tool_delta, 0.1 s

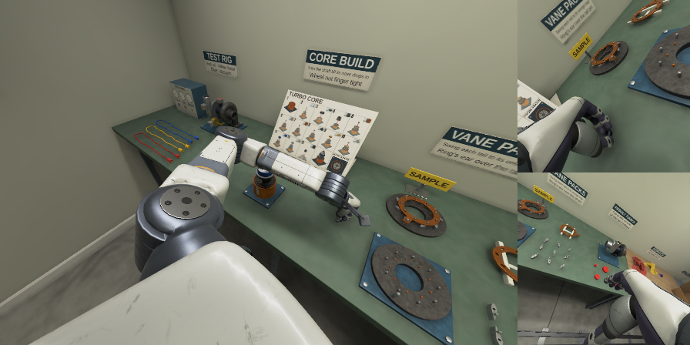R 530 244 -362, 0 100 0, 84 0 54, 96, tips 15 -12 123, 21 106 124, 4 106 125, -13 107 122, -28 104 102. L 297 544 341, 0 100 0, -89 0 -45, 8, tips 15 -33 125, 24 -57 126, 6 -54 126, -10 -40 66, -21 -39 59. Base. Head 57 43. Camera 1419, 0 69 73, 100 0 0

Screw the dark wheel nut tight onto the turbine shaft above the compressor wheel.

R500500500 L500500501500500500492t501488496i499505498m500502498r500500498l501500498 B500500500 E499500
